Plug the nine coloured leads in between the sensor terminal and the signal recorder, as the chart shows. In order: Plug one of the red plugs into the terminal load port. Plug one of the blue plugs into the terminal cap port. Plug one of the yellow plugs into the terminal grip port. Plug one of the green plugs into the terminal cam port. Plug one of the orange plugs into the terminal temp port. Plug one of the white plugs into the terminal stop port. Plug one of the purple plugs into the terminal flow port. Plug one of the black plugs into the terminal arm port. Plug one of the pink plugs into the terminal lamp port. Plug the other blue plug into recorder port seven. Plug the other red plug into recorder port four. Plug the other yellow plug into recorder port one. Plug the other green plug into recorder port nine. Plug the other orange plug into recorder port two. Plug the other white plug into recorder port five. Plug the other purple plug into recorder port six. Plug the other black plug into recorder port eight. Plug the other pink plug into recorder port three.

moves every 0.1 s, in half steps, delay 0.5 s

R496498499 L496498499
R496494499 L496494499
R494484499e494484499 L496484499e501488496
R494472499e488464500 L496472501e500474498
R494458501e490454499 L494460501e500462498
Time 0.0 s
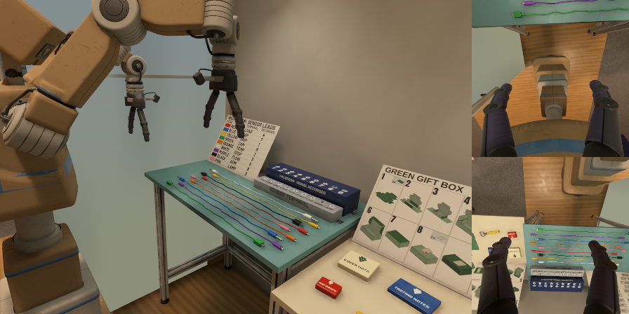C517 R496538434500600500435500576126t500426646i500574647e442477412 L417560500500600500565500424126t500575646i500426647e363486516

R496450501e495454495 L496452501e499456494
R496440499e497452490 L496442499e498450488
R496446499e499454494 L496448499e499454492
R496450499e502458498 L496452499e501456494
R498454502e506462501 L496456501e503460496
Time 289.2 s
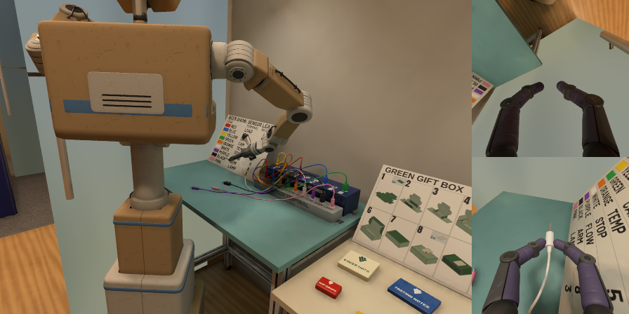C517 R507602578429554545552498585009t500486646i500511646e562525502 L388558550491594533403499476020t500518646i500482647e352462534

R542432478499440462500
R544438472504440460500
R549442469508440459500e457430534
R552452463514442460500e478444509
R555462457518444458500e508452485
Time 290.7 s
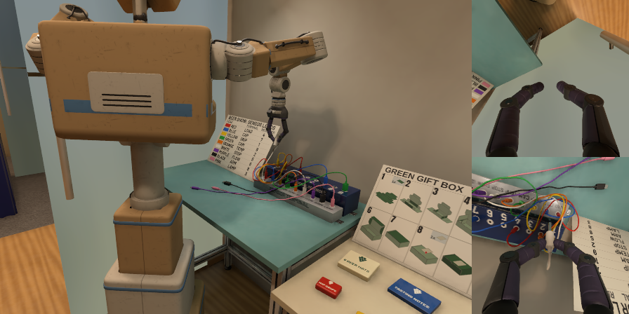C517 R555572549506599512415499553008t500486645i500511646e571484495 L388558550491594533403499476020t500518646i500482647e352462534

R555570468e493514463
R529568484e499498496
R514554490e503488510
R503532494e504486515
R499516496e504488513
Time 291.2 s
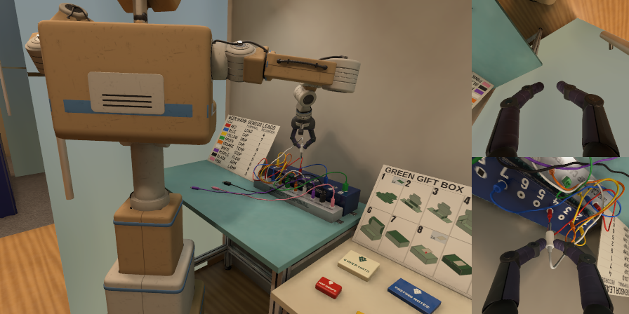C517 R581579534515591539406500535008t500486645i500511646e577504455 L388558550491594533403499476020t500518646i500482647e351462534

Rt500515493i500476487e501496506
Rt500509496i500484493
Rt500508497i500487495
hold
R496496497
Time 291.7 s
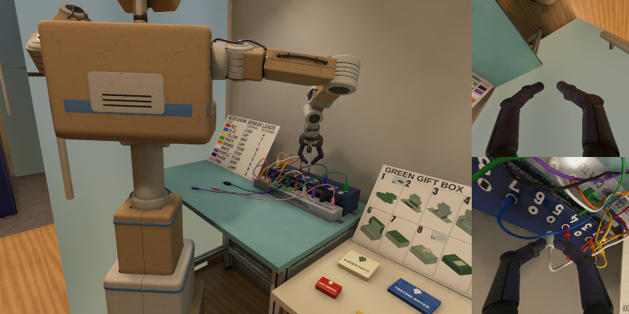C517 R585592532515591539406501535008t500486645i500511646e577502455 L388558550491594533403499476020t500518646i500482647e351462534

hold
hold
Ri500486494
R498500498502500502500t500514494i500480490
R498506498504500503500t500515494i500479490
R498508498506500503500
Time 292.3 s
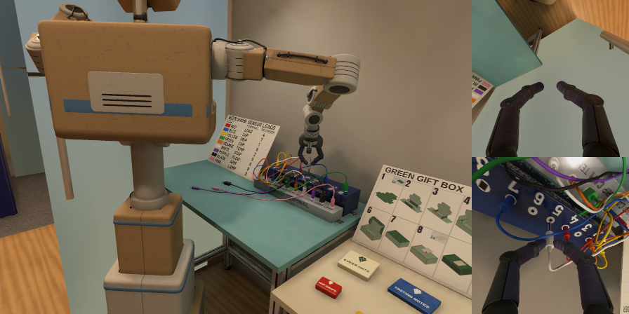C517 R585592532515591539406500535009t500485646i500512646e577502455 L388558550491594533403499476020t500518646i500482647e351462534

R498506498e501494504
R498504498e504486513
R496504497
R496504497
R498504500
R498504498
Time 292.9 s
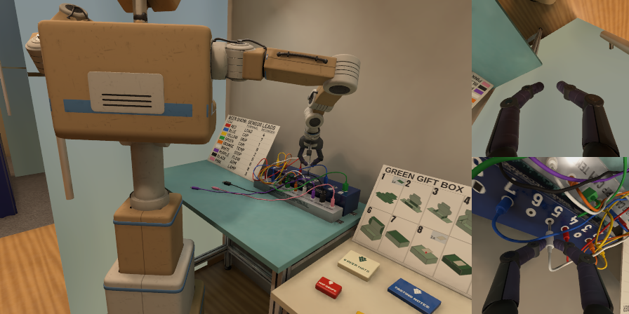C517 R585594532513590542406498535009t500486646i500511646e577502455 L388558550491594533403499476020t500518646i500482647e351462534

R498504498
R496504497e502494514
R496504497e504488517
R498504498e502492512
R498504498
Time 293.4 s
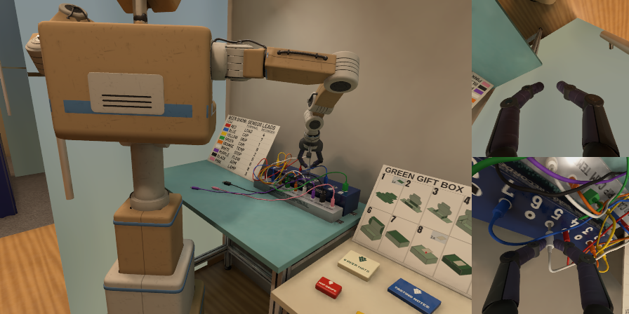C517 R585596532513590542406498535009t500486646i500511646e578501457 L388558550491594533403499476020t500518646i500482647e351462534

R496506497t500515493i500478489
R496508497t500518492i500473486
R498506498t500521489i500469482
R498502498t500524488i500466479
Rt500527485i500462475
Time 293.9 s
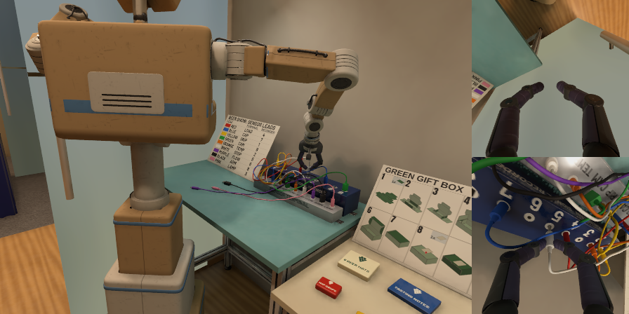C517 R585598532513590542406498535009t500486646i500511646e578499459 L388558550491594533403499476020t500518646i500482647e351462534

Rt500529483i500459471
Ri500458470
hold
hold
R498502498
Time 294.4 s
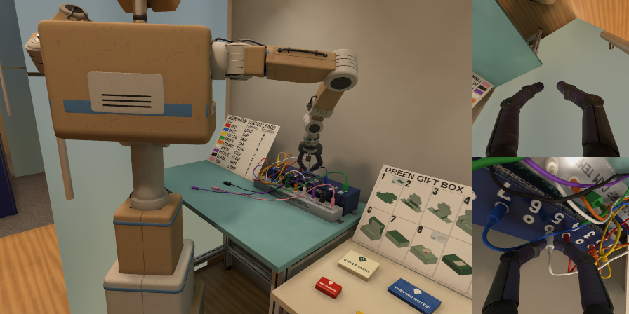C517 R585599532513590542406498535008t500487645i500511646e578499460 L388558550491594533403499476020t500518646i500482647e351462534

R499508496
R499512496
R499512496
R499512496
R499512496
R499512496
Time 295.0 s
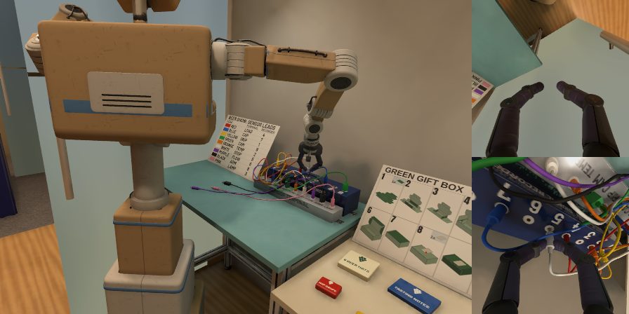C517 R585600532513590542406498535007t500487645i500511646e578499460 L388558550491594533403499476020t500518646i500482647e351462534

R499510496
R499508496
R499508496
hold
R499508496
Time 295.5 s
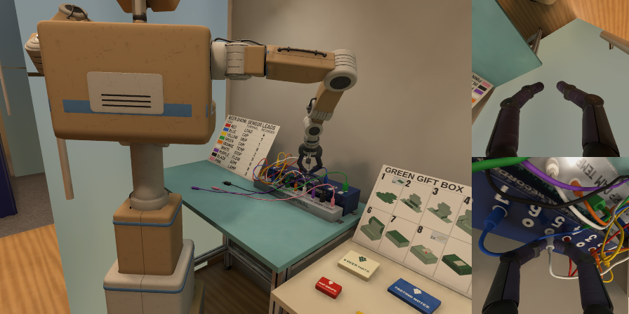C517 R585602532513590542406497535007t500487645i500511646e578499462 L388558550491594533403499476020t500518646i500482647e352462534

hold
R499508496
hold
hold
Rt500527484i500460472
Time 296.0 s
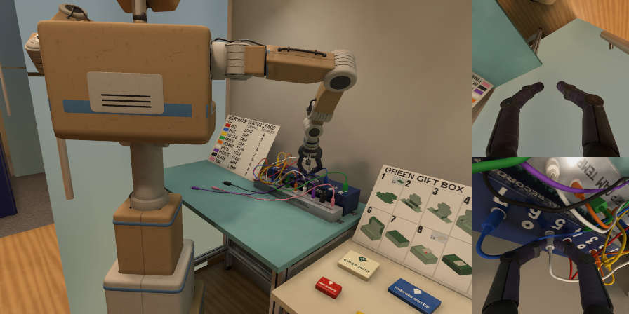C517 R585603532513590542406497535007t500487645i500511646e578500462 L388558550491594533403499476020t500518646i500482647e352462534

R499504496t500518491i500472484
R499502496t500503498i500493496
R499498496t500494501i500507500
R497484492t500494501i500508501
R494466487t500494502i500508502
R484444482i500504501
R466430481496504501500t500497501i500501500
R433426490483516508500i500499500
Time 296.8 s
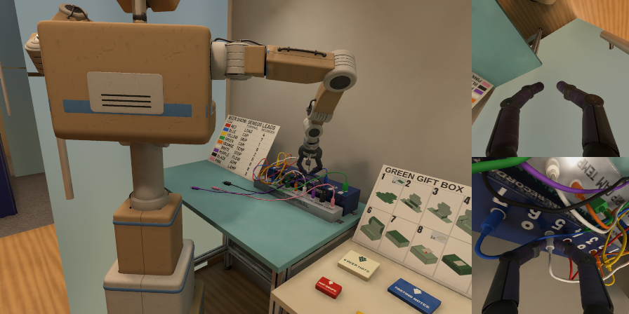C517 R585603532513590542406497535011t500485645i500513645e578500462 L388558550491594533403499476020t500518646i500482647e352462534

R403434502467528516500t500501500
R389450512459538520500
R387468514456544524500
R389486510455546530500
R394498507457544534500e473494617
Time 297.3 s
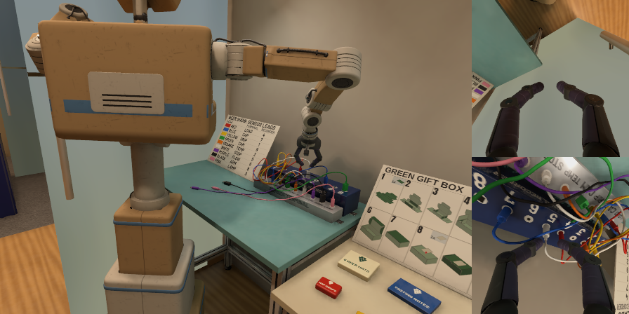C517 R574587528512593533409497542024t500479647i500519647e578498455 L388558550491594533403499476020t500518646i500482647e351462534

R398504508460544539500e470490593
R400506508466546542500e476496569
R404508508469546544500
R404508506473544547500
R404510506479546549500
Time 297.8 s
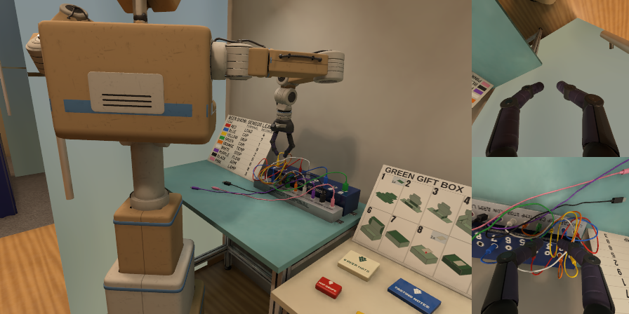C517 R548583530495600498430498572022t500480647i500519647e575497488 L388558550491594533403499476020t500518646i500482647e352462534

R404510506482546552500
R404516504486546553500
R402524504492546553500
R407542503498546554500
R413562500500548555500
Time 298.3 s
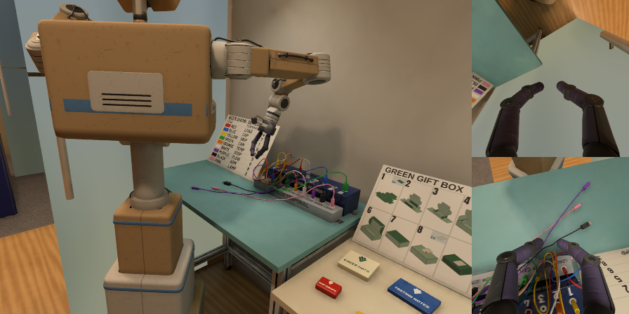C517 R522585532453587483466500594021t500480647i500519647e571500497 L388558550491594533403499476020t500518646i500482647e352462534

R419588498504548553500
R430602498510544546500
R438598495509532534500
R446584494507520519500
R456564498
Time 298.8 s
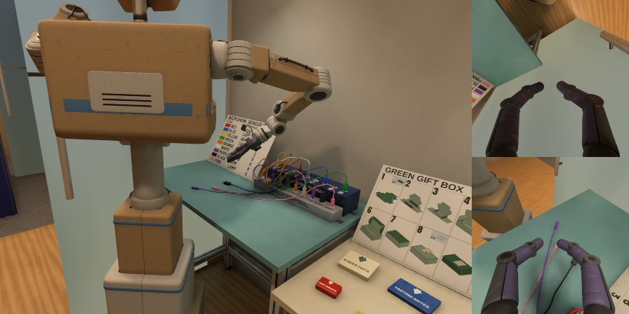C517 R494597535413549508510502599021t500480647i500519647e571515492 L388558550491594533403499476020t500518646i500482647e352462534

R468544497
R482524497
hold
hold
hold
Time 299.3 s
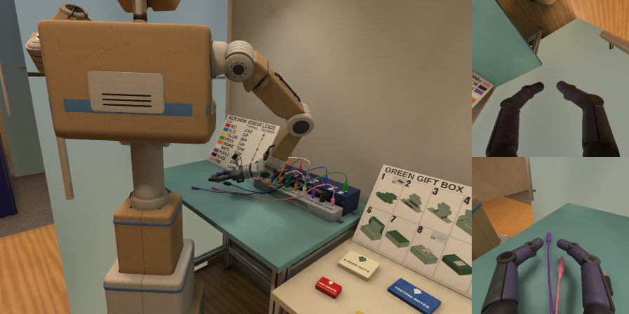C517 R481617535408529527528501596021t500480647i500519647e556543489 L388558550491594533403499476020t500518646i500482647e352462534

R486502502
R473506506
R462510511
R456514510502502500500
R456518510
R463520507
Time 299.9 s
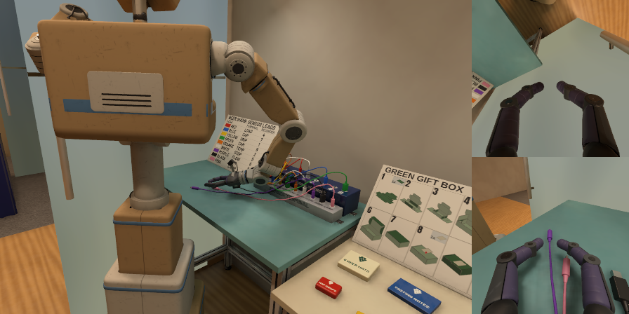C517 R479620535409530528529501596021t500480647i500519647e553546489 L388558550491594533403499476020t500518646i500482647e352462534

R475520504
R486522502
R494516501
R498508500
hold
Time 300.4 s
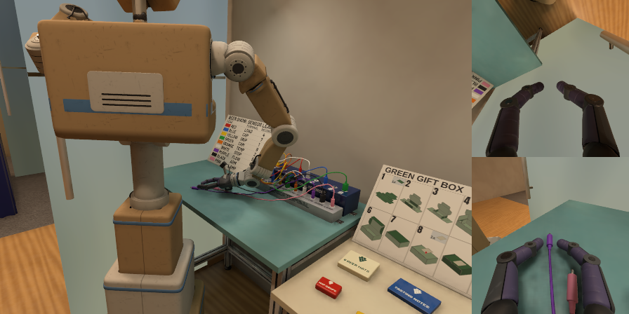C517 R469625538409529528530500595021t500480647i500519647e544552491 L388558550491594533403499476020t500518646i500482647e352462534

Rt500501500
hold
Rt500501499
Rt500506500i500495500
R500506498
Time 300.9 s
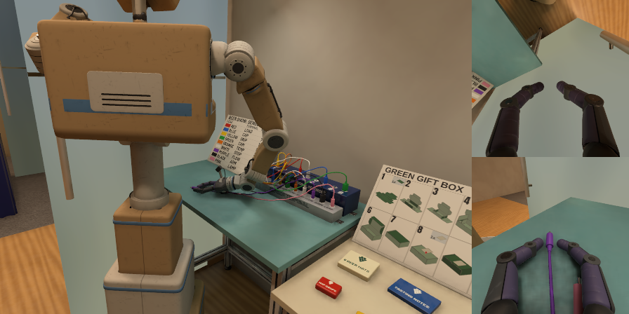C517 R466628539408528528530500596021t500480646i500518647e540554492 L388558550491594533403499476020t500518646i500482647e352462534

Ri500494500
R500508498t500507499i500494500
Rt500508499i500494500
Ri500494500
R500504500t500508499i500493499
R500490500t500508497i500492497
R502472500500502498500t500515493i500482491e531482507
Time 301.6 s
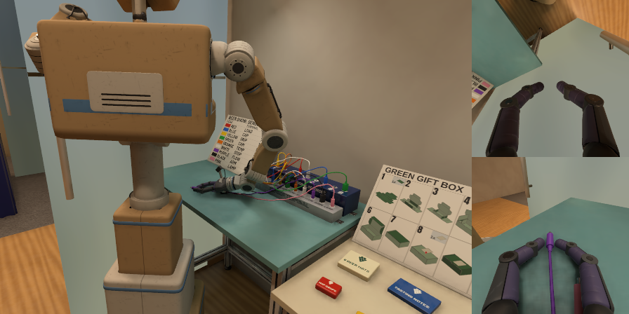C517 R466628539408528528529501596014t500483647i500514647e539555492 L388558550491594533403499476020t500518646i500482647e352462534

R506446499t500519490i500474485
R519428495500498498500t500512494i500481490
R546416492499488490500t500510496i500483492
R572410492497476481500t500512495i500481491
R588410492494462469500t500515494i500478489
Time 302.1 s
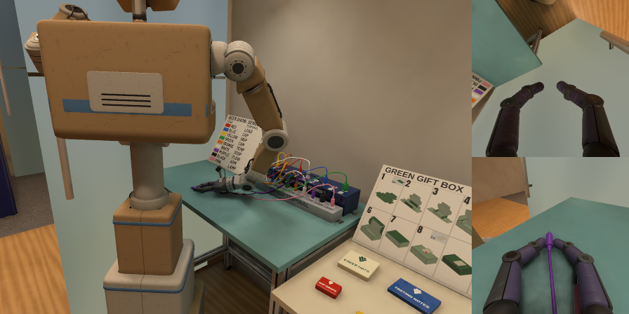C517 R466627539409529528530501595008t500486647i500511648e543553492 L388558550491594533403499476020t500518646i500482647e352462534

R594410491494452459500t500517492i500476487
R592414491497448453500t500518491i500473485
R586418490501446452500t500520490i500471483
R582422490505446452500
R580426491509446453500e490416543
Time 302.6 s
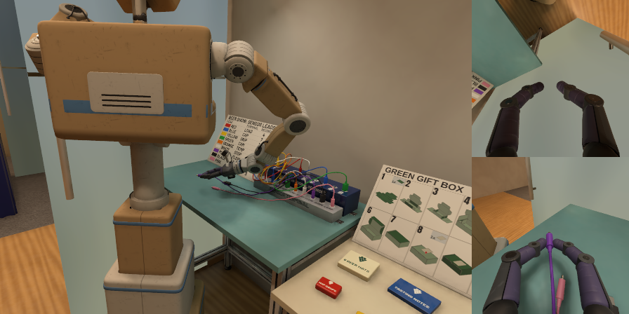C517 R478608538410539518520499598007t500487647i500510647e563530496 L388558550491594533403499476020t500518646i500482647e352462534

R582434490513446451500e486420538
R585446488517446452500e488432529
R589460487523446455500e492446511
R591472487526446459500
R595482483530446462500
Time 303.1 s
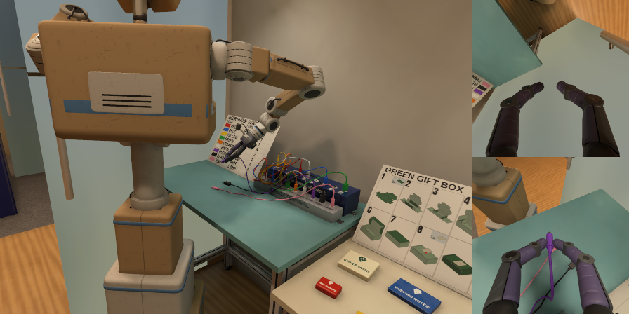C517 R502588535434573484474498597006t500487646i500510647e568503503 L388558550491594533403499476020t500518646i500482647e352462534

R602488482533448464500
R608492481537448467500
R614492480540448471500
R620492479542450476500
R624494479541454482500
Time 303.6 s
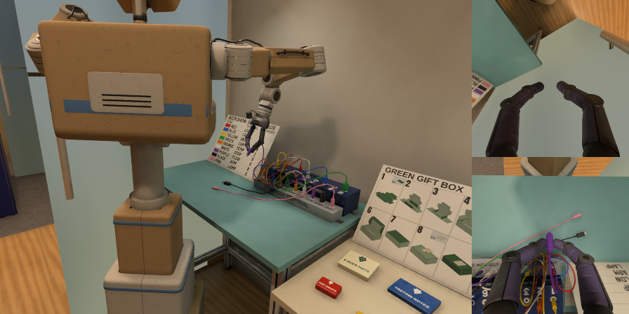C517 R530578531481597483429498570006t500487646i500510647e570490501 L388558550491594533403499476020t500518646i500482647e352462534

R633500477533464484500
R632508479520476489500
R618534483511488494500
R597558488
R568570490
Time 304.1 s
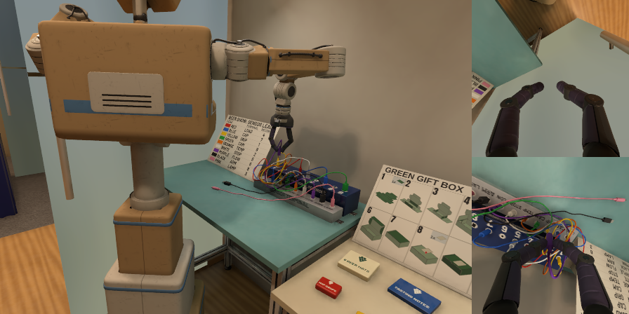C517 R558577528503599514406498534006t500487646i500510647e579498468 L388558550491594533403499476020t500518646i500482647e352462534

R540566492
R519550493
R505530495
R501514496
Rt500518491i500475486
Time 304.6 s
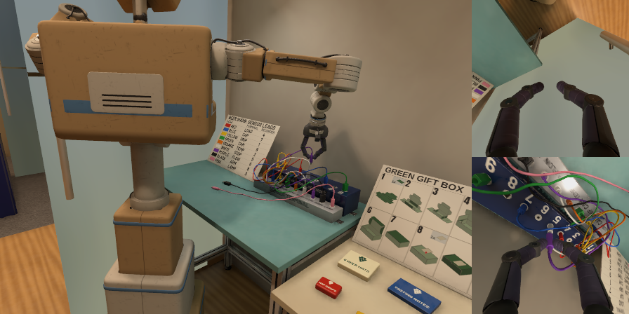C517 R588586524504596527402499519006t500488646i500510647e577501455 L388558550491594533403499476020t500518646i500482647e351462534

Rt500512495i500483492
Rt500510496i500486494
hold
hold
hold
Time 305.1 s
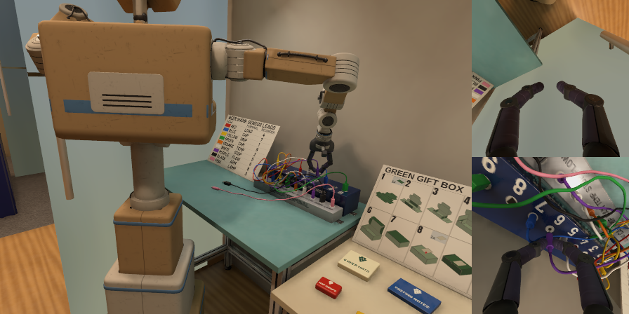C517 R592597524505596528402499520006t500488646i500510647e578501458 L388558550491594533403499476020t500518646i500482647e351462534

hold
hold
hold
hold
hold
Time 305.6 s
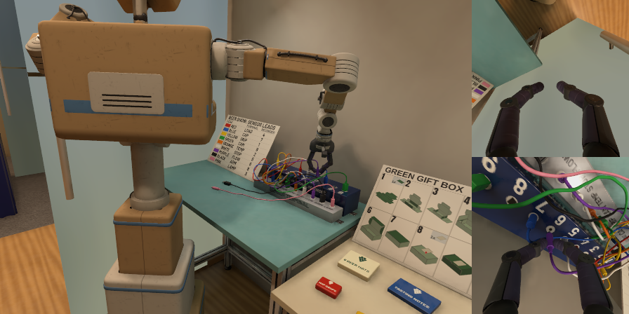C517 R592597523505596528402500520007t500488646i500511647e578501458 L388558550491594533403499476020t500518646i500482647e351462534

hold
hold
hold
hold
hold
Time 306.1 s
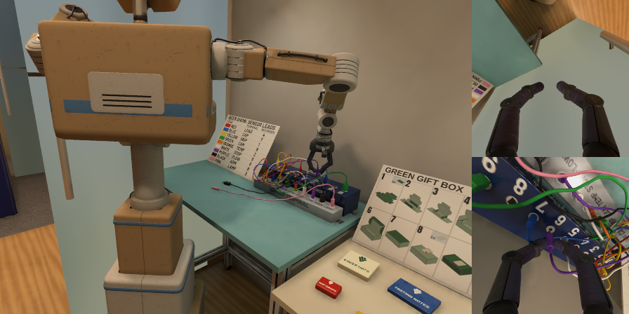C517 R592597523505596528402500520007t500488646i500511647e578501458 L388558550491594533403499476020t500518646i500482647e351462534

hold
hold
hold
hold
hold
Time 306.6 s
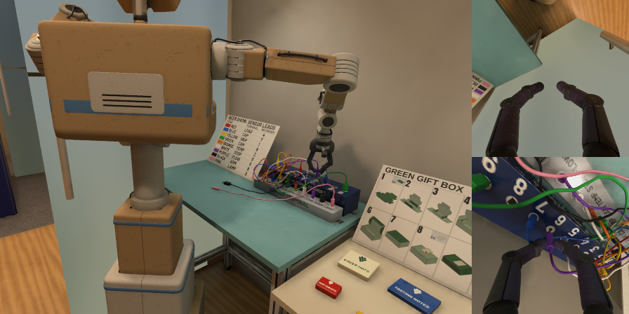C517 R592597523505596528402500520007t500488646i500511647e578501458 L388558550491594533403499476020t500518646i500482647e351462534

hold
hold
hold
hold
hold
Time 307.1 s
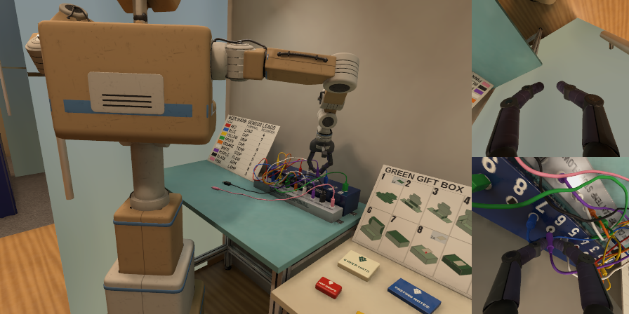C517 R592597523505596528402500520007t500488646i500511647e578501458 L388558550491594533403499476020t500518646i500482647e351462534

hold
hold
hold
Rt500509497i500486494
R498500498506500503500t500508497i500487495
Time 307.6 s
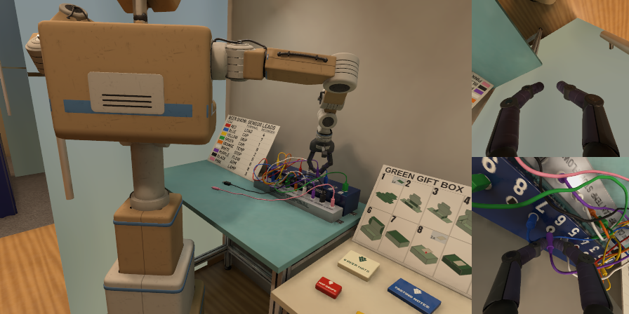C517 R592597523505596528402500520006t500488646i500511647e578501458 L388558550491594533403499476020t500518646i500482647e351462534

R498504498509500505500i500488495
R498506498509500505500t500507497
R498504500509500505500
R498506498e501494504
R498506498t500509496i500486494e501490508
